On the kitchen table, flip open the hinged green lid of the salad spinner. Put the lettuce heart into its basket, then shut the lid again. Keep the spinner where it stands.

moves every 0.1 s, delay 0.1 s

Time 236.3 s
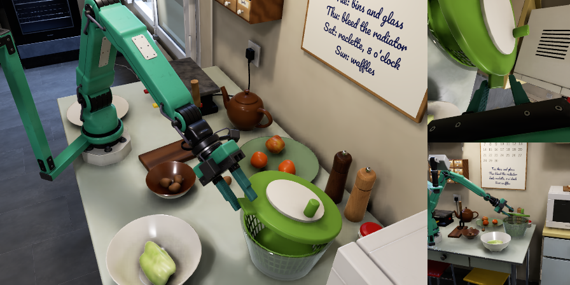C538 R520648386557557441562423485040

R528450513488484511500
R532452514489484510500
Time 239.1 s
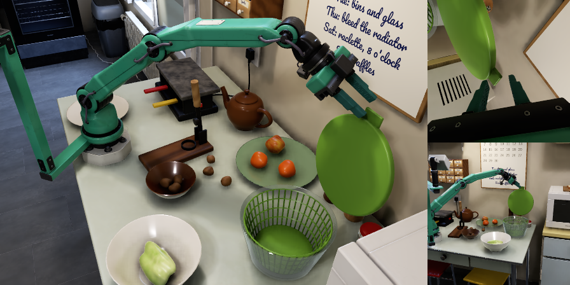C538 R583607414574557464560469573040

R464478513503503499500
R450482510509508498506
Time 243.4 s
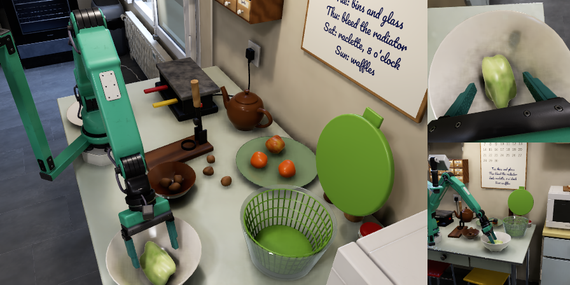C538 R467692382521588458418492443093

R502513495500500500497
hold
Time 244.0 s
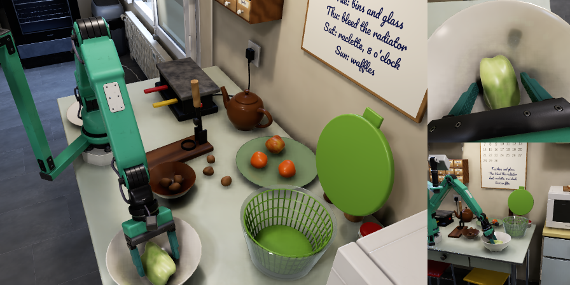C538 R469698379521588458418492443084

R498502499500500500497
hold
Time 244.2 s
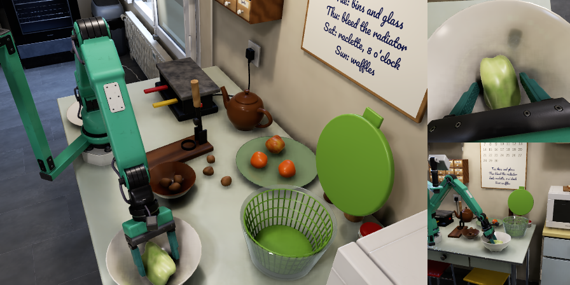C538 R469699380521588458418492443081

R498501499500500500497
hold
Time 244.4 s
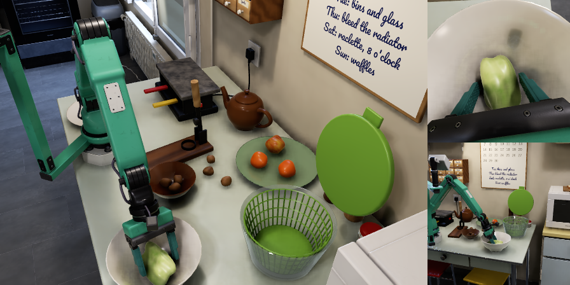C538 R469699379521588458418492443078

R498500499499500500497
hold
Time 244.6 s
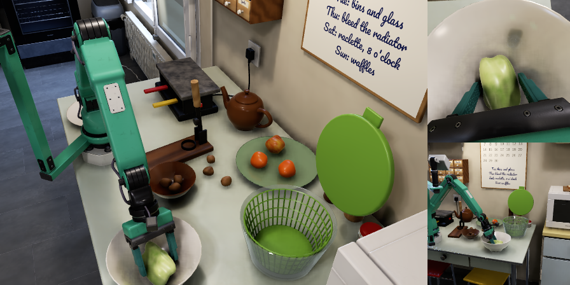C538 R469699379521588458418492443075

R499500500500500500497
hold
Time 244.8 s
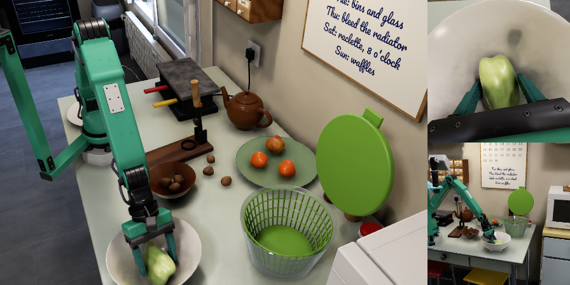C538 R468699379521588458419492443072

hold
R500500500500500500497
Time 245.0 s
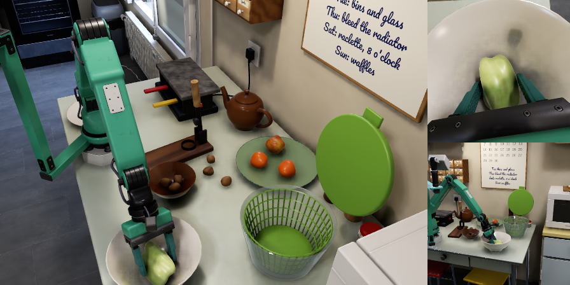C538 R468699379521588458419492443071

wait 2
R499491502
R498481504
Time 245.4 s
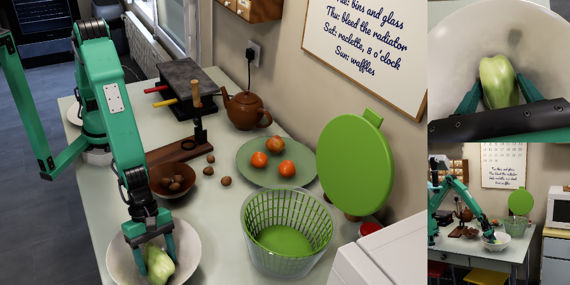C538 R468699379521588458419492443070

R497469507
R496460508
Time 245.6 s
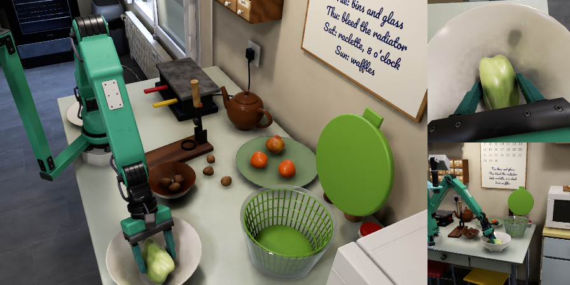C538 R468696380521588458418492443070

R496450508
R497442507
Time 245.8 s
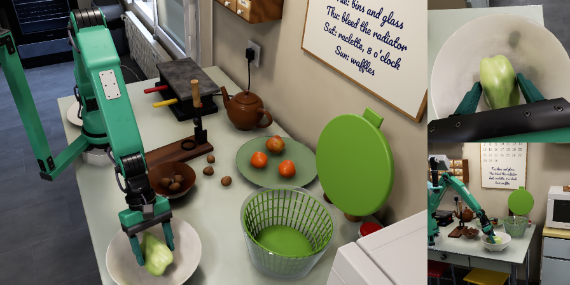C538 R467691381521588458418492443070

R499434505499500499500
R502431504
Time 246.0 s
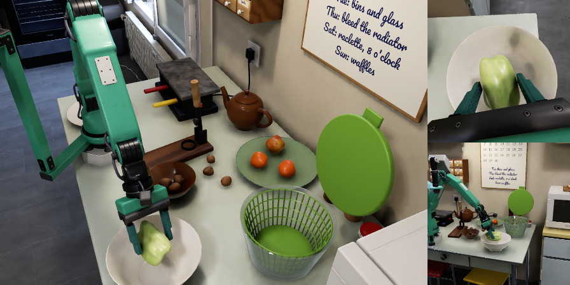C538 R467683382521588458418492443070

R514431505499497499500
R529437507500494500500
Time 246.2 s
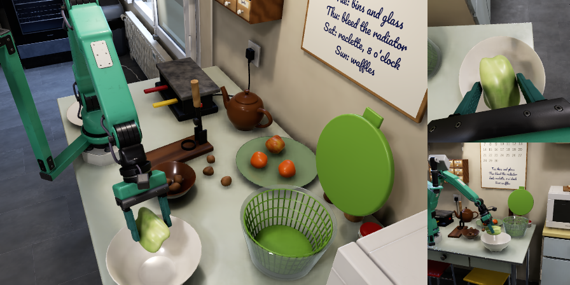C538 R467672383521588457418492443070

R549452510501490500500
R565468511501487501500
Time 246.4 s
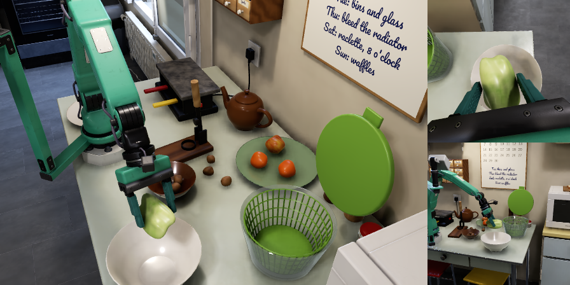C538 R470661384523588457420492441070

R577483512501485501500
R582492513501484501500
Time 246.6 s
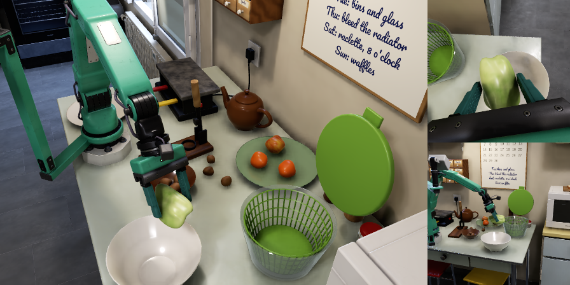C538 R482654386526588460425492434070

R585496514501485501500
R586498514501486501500
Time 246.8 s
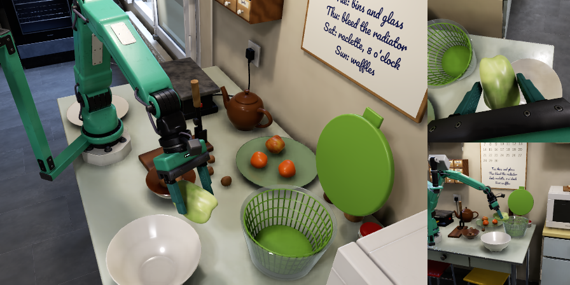C538 R495653388528589463431492428070

R587499514501486501500
R586499514501487501500
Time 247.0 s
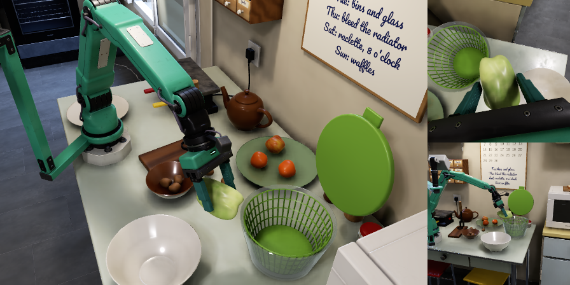C538 R505652389530589466436492424070

R585501514501488501500
R581505513501489501500
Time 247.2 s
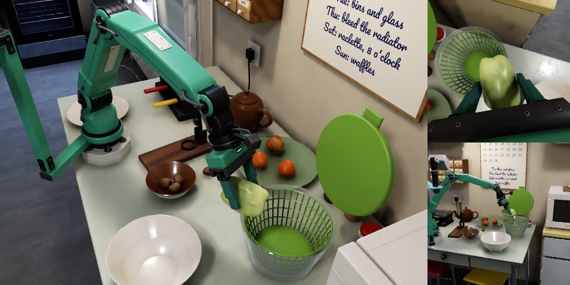C538 R523652392532590470443492418070

R569516510502491502500
R554526505503494503500
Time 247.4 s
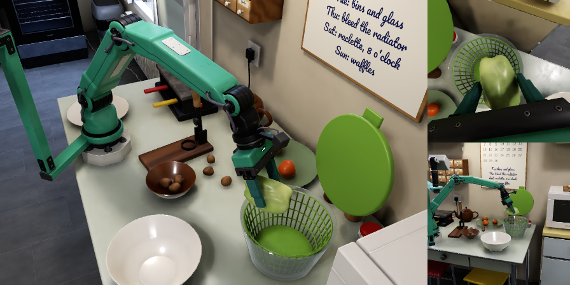C538 R532653393533590472447493415070

R534531501503497504500
R519528499503498503500
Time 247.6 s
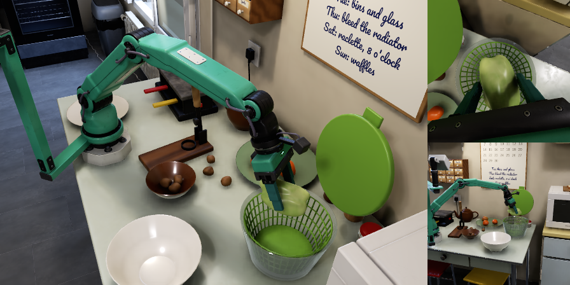C538 R544657394532591475451493413070

R509519499
R504510499501500501500
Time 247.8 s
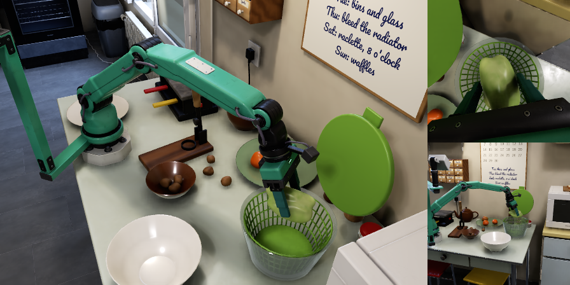C538 R547662394530592477452494412070

hold
R500501499500500500500
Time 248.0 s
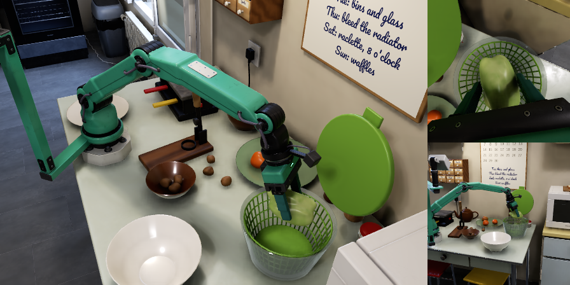C538 R547664394530593477453494412070

hold
hold
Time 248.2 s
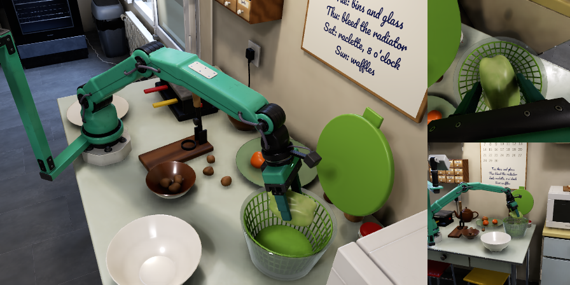C538 R547664394530593477453494412070

R500507500500500501500
R500516500501500502500
